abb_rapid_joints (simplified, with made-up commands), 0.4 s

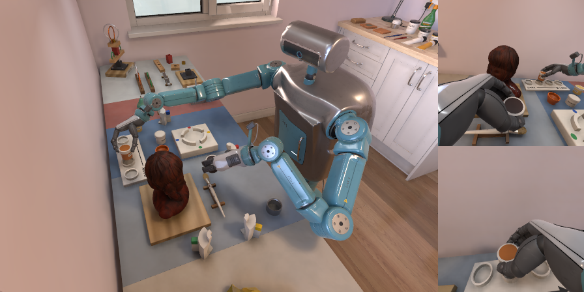R joints 93 13 -47 33 64 -42 44, 851 -139 90, 25 70 -67, 94 -35 -1, 40, tips 15 17 125, 21 73 125, 4 72 125. L joints 67 41 -37 128 45 -76 93, 574 92 140, 18 -72 -67, -97 -24 0, 40, tips 15 -18 124, 21 -73 125, 4 -72 125. Torso joints 131. Base. Camera 799 670 759, -30 -69 -66, -93 38 2
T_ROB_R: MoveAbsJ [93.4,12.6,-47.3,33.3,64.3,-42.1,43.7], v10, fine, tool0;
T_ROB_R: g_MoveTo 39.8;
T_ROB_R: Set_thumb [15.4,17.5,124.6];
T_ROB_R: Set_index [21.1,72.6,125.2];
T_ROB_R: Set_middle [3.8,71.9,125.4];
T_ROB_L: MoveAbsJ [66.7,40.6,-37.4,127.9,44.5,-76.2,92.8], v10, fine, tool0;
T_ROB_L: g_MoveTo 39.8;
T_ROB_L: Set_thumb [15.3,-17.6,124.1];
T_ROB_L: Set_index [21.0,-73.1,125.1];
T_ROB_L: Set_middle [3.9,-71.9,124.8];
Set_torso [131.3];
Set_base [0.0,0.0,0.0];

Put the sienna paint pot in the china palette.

T_ROB_R: MoveAbsJ [93.2,10.9,-49.1,29.4,66.2,-39.3,41.0], v80, fine, tool0;
T_ROB_R: g_MoveTo 25.1;
T_ROB_R: Set_thumb [16.8,34.6,121.5];
T_ROB_R: Set_index [20.4,61.3,122.6];
T_ROB_R: Set_middle [3.9,66.2,123.4];
T_ROB_L: MoveAbsJ [67.1,40.6,-37.2,128.1,44.8,-76.6,92.9], v10, fine, tool0;
T_ROB_L: g_MoveTo 25.0;
T_ROB_L: Set_thumb [16.4,-32.7,121.7];
T_ROB_L: Set_index [20.4,-62.4,123.1];
T_ROB_L: Set_middle [4.2,-66.5,123.2];
Set_torso [129.2];
Set_base [-0.1,-0.1,0.0];
